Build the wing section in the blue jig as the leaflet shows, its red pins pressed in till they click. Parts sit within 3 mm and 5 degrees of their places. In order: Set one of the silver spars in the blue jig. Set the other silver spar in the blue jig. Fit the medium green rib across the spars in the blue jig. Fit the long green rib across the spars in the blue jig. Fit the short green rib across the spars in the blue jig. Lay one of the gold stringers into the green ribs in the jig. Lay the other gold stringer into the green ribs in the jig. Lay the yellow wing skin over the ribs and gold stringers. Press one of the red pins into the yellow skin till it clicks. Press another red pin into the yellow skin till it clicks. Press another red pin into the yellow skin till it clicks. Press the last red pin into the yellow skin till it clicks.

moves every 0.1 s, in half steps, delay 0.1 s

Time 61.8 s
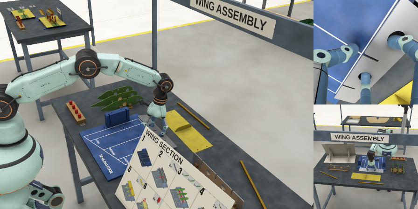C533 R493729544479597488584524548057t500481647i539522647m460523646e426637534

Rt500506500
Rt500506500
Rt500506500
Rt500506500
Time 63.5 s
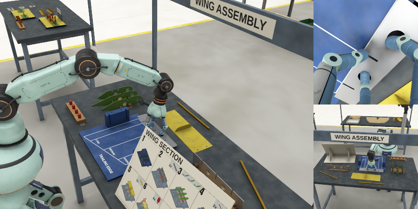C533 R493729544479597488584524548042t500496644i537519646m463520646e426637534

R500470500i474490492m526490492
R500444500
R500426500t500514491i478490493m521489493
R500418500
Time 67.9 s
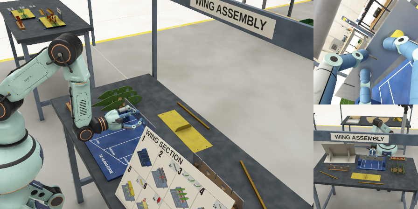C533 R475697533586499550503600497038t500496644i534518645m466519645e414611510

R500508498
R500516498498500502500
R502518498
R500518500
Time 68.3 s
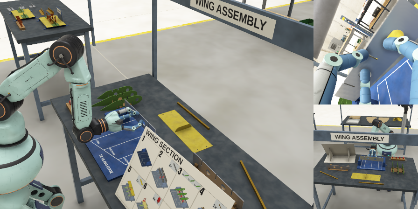C533 R475699533586500550502600497038t500496644i534518645m466519645e415612510

R498514502
R498512502502500500500
R500510500506500502500
R502514498506500504500
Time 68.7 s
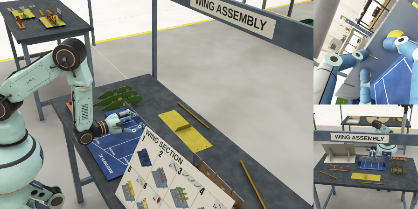C533 R475702533586499550502600498038t500496644i534518645m466519645e418616509

R502516498504500504500
R500516500
R500520500
R500528500
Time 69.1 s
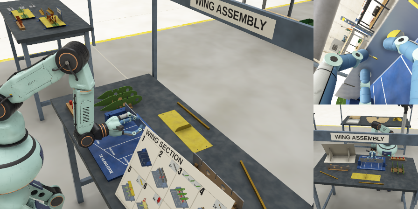C533 R476706532586500550500600500038t500496644i534518645m466518645e420619509

R500532500
R500534500
R500530500
R500522500
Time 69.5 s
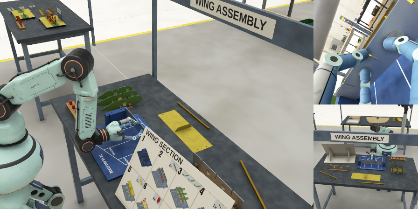C533 R476713532586500550500600500038t500496644i534518645m466519645e425627508

R500514500
R500504500
hold
R500502500500500500500
hold
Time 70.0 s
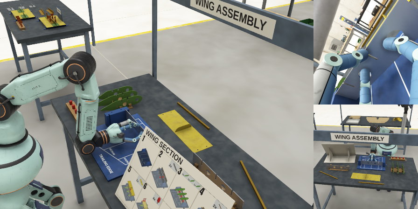C533 R476715532586500550500600500038t500496644i534518645m466518645e425629508

Rt500513492
Rt500500497i485493496m514493496
Rt500475503i498501500m501501500
Rt500462503i508507501m492506501
Rt500460503i510509501m490509501
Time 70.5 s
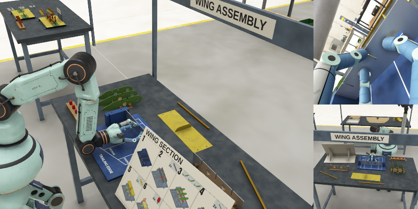C533 R476715532586500550500600500041t500491644i534517645m466517645e426629508

Rt500475500i511509501m490509501
Ri505503500m495504500
Ri501500500m499500500
hold
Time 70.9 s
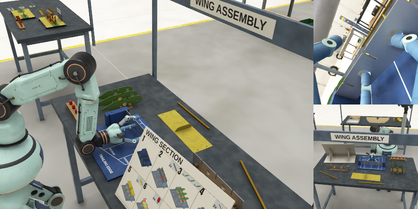C533 R476715532586500550500600500085t500451647i544526647m456526647e425629508

Rm501499500
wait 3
R498498498
R482492490
R466482480
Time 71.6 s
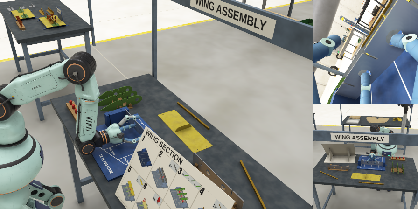C533 R475715532586500550500600500084t500450647i544525647m456525647e425629508

R466460480
R474440484
R480440490
R486450492
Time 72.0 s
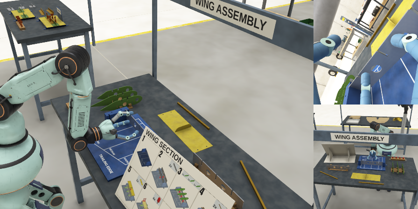C533 R468704528587500550500600500084t500450647i544525647m456525647e418617504

R494472496
hold
hold
hold
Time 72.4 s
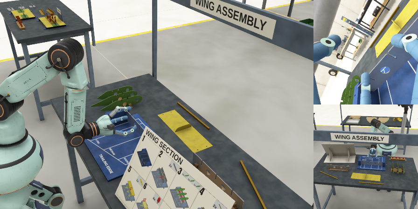C533 R467700527586500550500600500084t500450647i544525647m456525647e416614504

R500476500t500506500i495497500m505497500
R500450500t500512500i489494500m510494500
R498420500t500512500m510494500
R500402500t500512500i489494500m510494500
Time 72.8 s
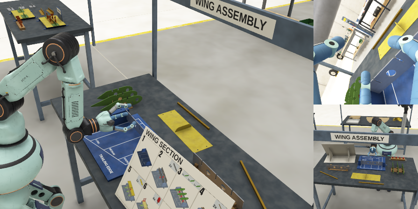C533 R467693527586500550500600500069t500458647i538521647m462522647e412609505

R500414500t500512500i489494500m510494500
R500440500t500512500i489494500m510494500
R500470500t500512500i489494500m511494500
Rt500505500i495497500m509495500
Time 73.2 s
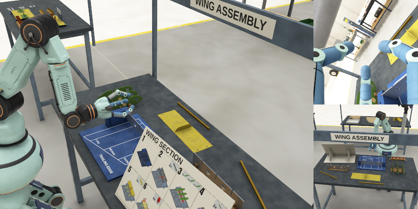C533 R467676528586500550500600500038t500475647i524514647m475514647e394592509

Rt500504500i495497500m505497500
Rt500502499i497498499m502499499
Rt500502500i497498500m502499500
Rt500506498i492496497m508495497 B502496500
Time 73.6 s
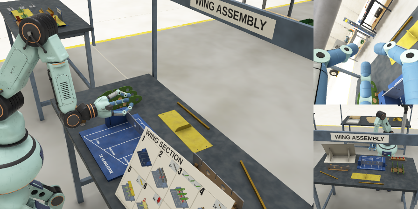C533 R467676528586500550500600500027t500479646i519511646m481511646e394592509

Rt500499500i499500500m501500500 B505489500
R504500498t500499500 B508481500
Rm497502501 B510474500
B512470500
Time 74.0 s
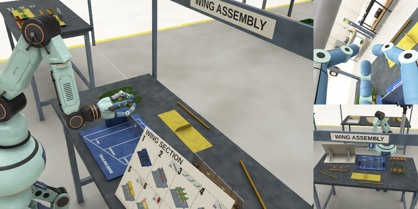C533 R472676524586500550500600500024t500479646i517510646m483510646e398592506

B513469501
B513470501
B511472500
B509477500
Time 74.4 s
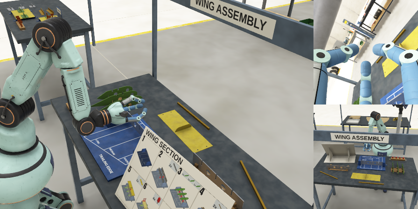C533 R485676514586500550500600500025t500479646i518511646m482511646e412592495

B506485500
B503492500
hold
hold
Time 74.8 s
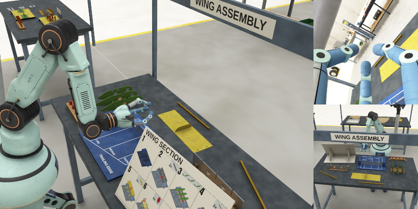C533 R488676511586500551500600500025t500479646i518511646m482511646e415592492

hold
hold
hold
hold
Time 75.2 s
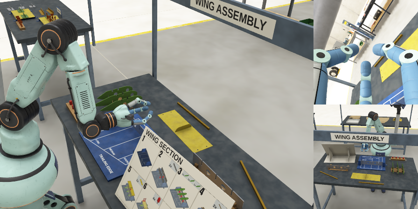C533 R488676511586500550500600500025t500479646i518511646m482511646e415592493

R502496500
R510480502498500502500
R524462504496502502500
R548460507490506508500
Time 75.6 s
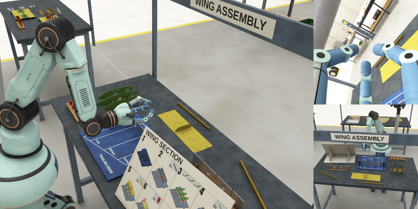C533 R491672512587501550499600499025t500479646i518511646m482511646e411589494

R570468511482508514500
R574482511478510516500
R574492507474514518500
R574500505472514520500
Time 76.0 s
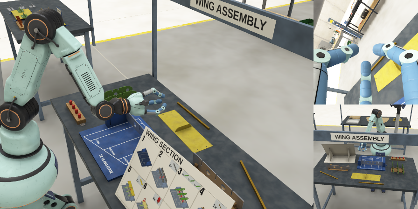C533 R504668513589516544489599486025t500479646i518511646m482511646e404586498

R572504505472514522500
R576508503472516522500
R576512501470516522500
R576520497468514522500
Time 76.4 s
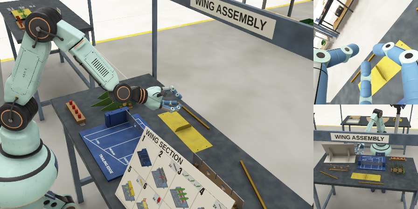C533 R523670514588540527470589467025t500479646i518511646m482511646e404586502

R578524493468514522500
R576528487470516522500
R570532479470516522500
R566544465466516526500
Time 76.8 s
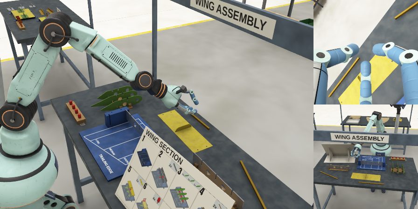C533 R537675511583556509454576454025t500479646i518511646m482511646e412590504

R561556447462518529500
R545564425458520531500
R529572410454522535500
R515576400450524535500
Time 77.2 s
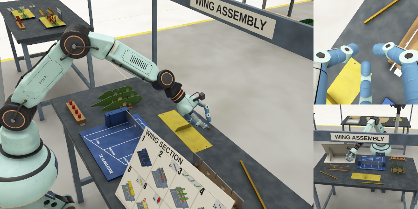C533 R548690495564573476430543444025t500479646i518511646m482511646e430605506

R511578398450524535500
R517572398454522533500
R525562402462518529500
R523542418474512518500
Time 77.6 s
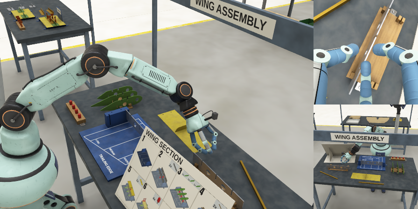C533 R550703475543573447416510447025t500479646i518511646m482511646e442620505

R517522440
R510508468496502500500
R502504490498500500500
hold
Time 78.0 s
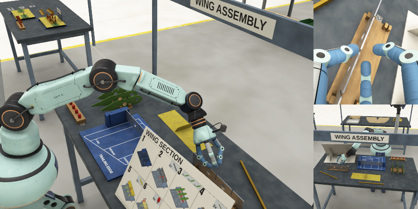C533 R553708464536571439413501450025t500479646i518511646m482511646e449633502

hold
R500514500t500504500i497498500m503498500
R500530500
R500546500t500504500i496497500m503498500
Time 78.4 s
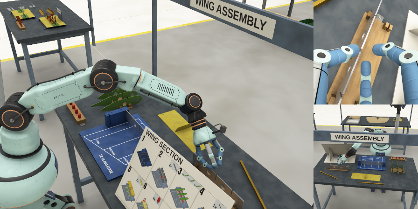C533 R553711464536571439414501450021t500482646i516510646m484510646e449635502

R500554500t500504500i496497500m503498500
R502546502t500504500i496498500m503498500
R502532502t500504500i496498500m504498500
R502518500t500504500i496498500m504498500
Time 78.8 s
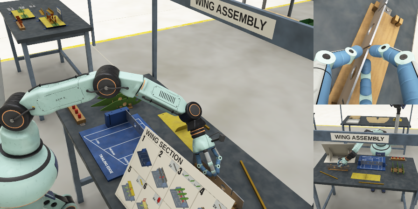C533 R554720464536571439414501450012t500487646i512507647m487508646e451640502

Rt500504500i496497500m504498500
R500500500t500504500i496497500m504497500
Rt500500501i501500500m504497500
Rt500499500m504497500
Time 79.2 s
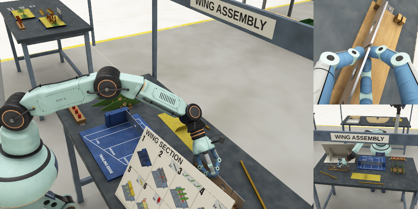C533 R554721464536571439414501450006t500489647i509506647m490506647e452641502

Ri501500499m505496499
Rt500502499i498499499m502498499
Rt500514493i483490490m516489489
Rt500525484i470482476m529482474
Rt500532476i465479465m535478462
R500496500m534478464
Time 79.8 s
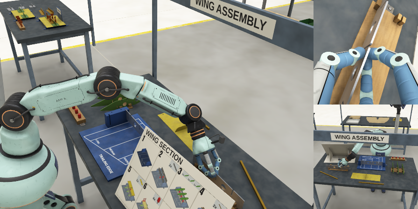C533 R554721464536571439414501450000t500491646i506504645m495505646e452641502

R500478500t500530478
R498454502
R484430510
R466416522
